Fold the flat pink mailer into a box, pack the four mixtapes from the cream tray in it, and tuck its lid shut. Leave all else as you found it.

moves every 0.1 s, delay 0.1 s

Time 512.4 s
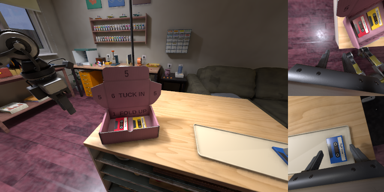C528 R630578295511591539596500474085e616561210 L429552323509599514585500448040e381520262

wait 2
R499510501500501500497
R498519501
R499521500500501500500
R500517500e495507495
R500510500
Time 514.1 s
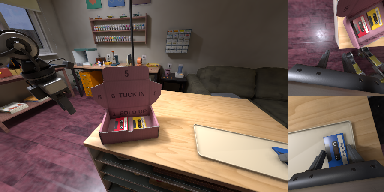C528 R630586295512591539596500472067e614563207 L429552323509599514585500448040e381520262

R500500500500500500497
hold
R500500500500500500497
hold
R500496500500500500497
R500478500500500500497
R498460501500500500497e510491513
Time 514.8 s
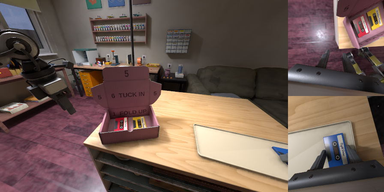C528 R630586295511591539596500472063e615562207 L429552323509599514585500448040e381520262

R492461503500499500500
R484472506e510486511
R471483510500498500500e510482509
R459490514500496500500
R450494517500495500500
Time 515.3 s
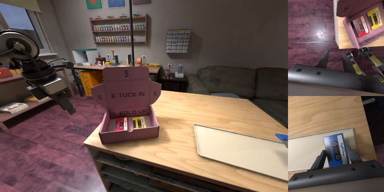C528 R623569298511591539597500474063e620555214 L429552323509599514585500448040e381520262

R446496518500495501500
R444497518500495501500e511484533
R443498518500494500500e510481540
R443497519500494500500e508475547
R444497519500495501500
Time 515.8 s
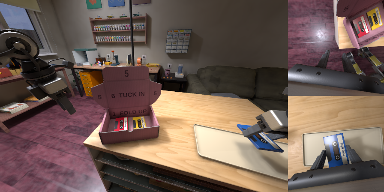C528 R594567307507591540599499484063e626546230 L429552323509599515585500448040e381520262

R444497519500495501500
R443496519500495501500
R443496519500495500500
R444496519501495500500e476466558
R444497519501494501500e470468553
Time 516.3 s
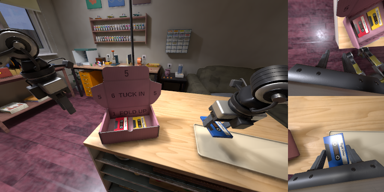C528 R563565318503592540600499493063e623527261 L429552323509599514585500448040e381520262

R443497519500494501500
R443499519500495500500
R443500519500495500500
R443500519501494501500
R444500519501494501500e452488532
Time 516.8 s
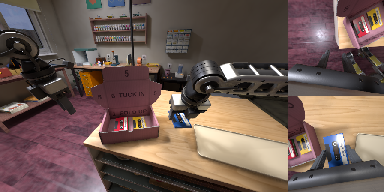C528 R532565328500592540600499503063e602514289 L429552323509599514585500448040e381520262

R444500519501494500500e450490528
R444500519500495500500e449494524
R443501520500495501500e449498520
R448500519501495501500
R468499511501496500500
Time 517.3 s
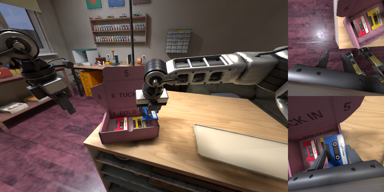C528 R501565338495592540599500512063e575509304 L429552323509599514585500448040e381520262

R489499504
R500499502
hold
hold
hold
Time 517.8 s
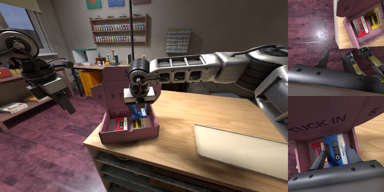C528 R492565341494591540599500516063e567510306 L429552323509599514585500448040e381520262

R501499500
hold
R501499500
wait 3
R500518501500500500490
R500535501500501500490
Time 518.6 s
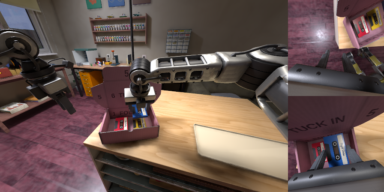C528 R493565341494591540599500516063e567510306 L429552323509599514585500448040e381520262

R500539501500501500490
R499533500
R499525500
R500517500
R500508500
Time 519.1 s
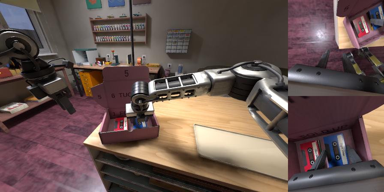C528 R493583342494591540599500515062e566518309 L429552323509599514585500448040e381520262

R500502500500500500513
R500500500
hold
hold
R500496499 L502499501500501500500
R501477495 L511493504500505501500
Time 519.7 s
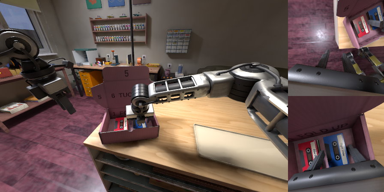C528 R493584342494591540599500515075e566519309 L429552323509599514585500448040e381520262

R503456490500499500500e507476493 L521486508499509501500
R506451490499495500500e512473490 L526482510499510501500
R511457494497489498465e516481490 L525482510499510501500
R520462499494478495500 L522485511499510501500
R528462503492468494500 L518487512499511501500
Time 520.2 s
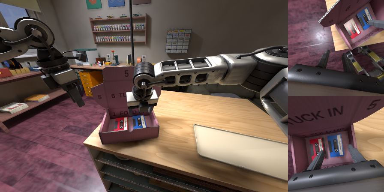C528 R495565338492592538597499523063e571510305 L439545327509599512577500436040e389516270

R533462505490462493500 L513489513499512502500
R533463506490460493500 L509491514499513502500
R529467509491461493500 L505493516498514503500
R524472513493463492500 L502493518498516503500e521488512
R515478521495465492500 L498494523498519504500e524484510
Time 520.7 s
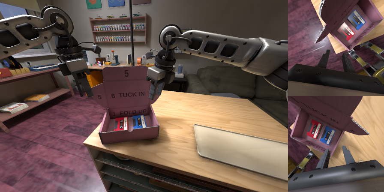C528 R512545341486598514562498579040e582508301 L446539334508599507560501420040e400512279

R508483528496466492500 L495494526498521505500e528485511
R503489533498468492500 L494495525498520505500e530488512
R499493536499470492500 L494495522498518504500e529492511
R498495532499474493500 L495496518499515503500
R498497519500484495500 L497498511500509502500
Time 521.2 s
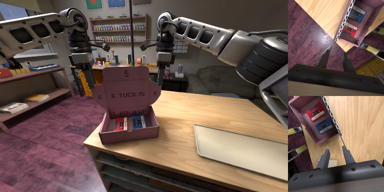C528 R516536356496600500504500600040e564505305 L444536347501600500528500404040e415505285

R500499507
hold
hold
hold
hold
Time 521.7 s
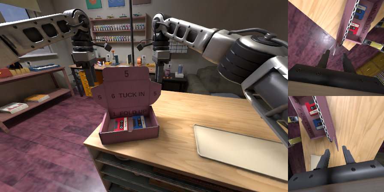C528 R516536360500600500490500600040e556505306 L443536350500600500520500402040e419505286

hold
R499501500
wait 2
R500502500 L500502500
R500511501499500500500 L500511500499500500500
R500520502498500500500 L500521501498500500500
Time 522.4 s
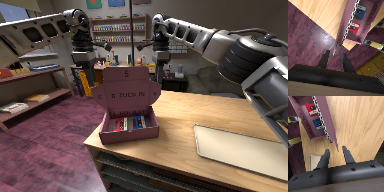C528 R516536360500600500490500600040e556505306 L443536350500600500520500402040e418505286

R499525503498500500500 L500526502497500500500
R500524502498500500500 L500524502497500499500
R500515501 L500515501
R500505500499499500460 L500505500500500500460
hold
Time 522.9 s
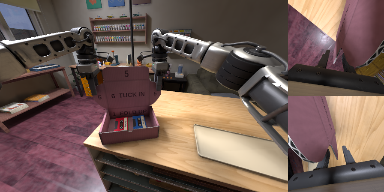C528 R516547361500600497490504599040e558511308 L443547350500600496520496402040e417510288

R500500500500500500500
hold
R500500499500502500500 L500500499500498500500
R500501494502513500500 L502500494502487500500
R500501488504524501500 L504500489504476500500
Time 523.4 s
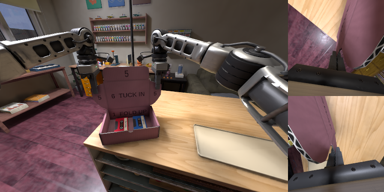C528 R516547361500600496491504600002e558511308 L443547350500600496521496402002e416510288

R499501485505529501500 L506501487506471500500
R498502485505530502500 L507501487505470500500
R496502486504530502500 L508501488505469499500
R495502487504530503500 L508502489505469498500
R494502488503531503500 L509502490504470498500
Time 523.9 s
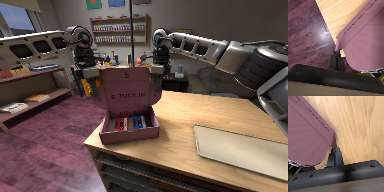C528 R515547354499600506541495591002e569509306 L446547344499600506566505425002e407509282

R494502488503531504500 L510502491504470497500
R493503489503530504500e506494496 L511502492504470497500e496493494
R492503490503530505500 L511502493505470497500
R491503491503530505500 L511502494505470496500
R491504491504529506500 L511503495506470496500
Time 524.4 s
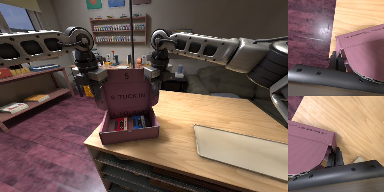C528 R512548348497599514584494554002e574507304 L451549338498599514596506473002e403506279

R492506490508527507500 L511505493510472496500
R494509488512524508500 L510508491514476497500
R498514485519515507500 L507513487521486499500
R502519483525505506500 L504518483526495503500
R504523483528500504500 L502522482528500506500
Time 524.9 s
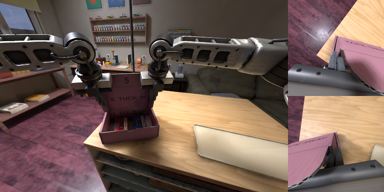C528 R508552342494593537599501513002e580506301 L456553334495593536598499517002e398505275

R504523485527499503500 L501522485526501506500
R502514490516499502500 L501514490516501503500
R500505496 L500504496505500501500
Re499497499
L500500501
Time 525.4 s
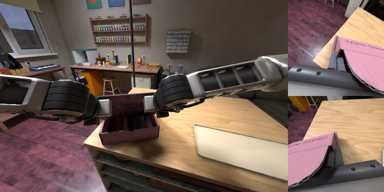C528 R509560335489573568599501515002e587509299 L457561327490573567599500516002e394507272

R500501500
R500501500500500500528
hold
hold
hold
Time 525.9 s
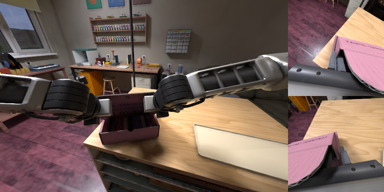C528 R509560335489573568599501515030e586508299 L457560327489573567599500516002e394507272

R500498498
R503486488
R506474478498500503520
R510477482494503516500
R514488493488506529500
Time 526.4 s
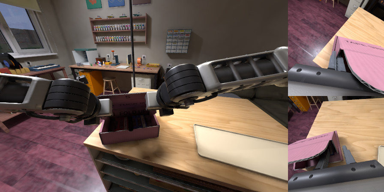C528 R511553329486574566599506515050e589506296 L457560327489573567599500516002e394507272

R517496500483507538500e557535463
R516498503480508542500e552538457
R512500505476507542500e539536460
R508502507473506539535e527530468
R504504509470504536500e514522481
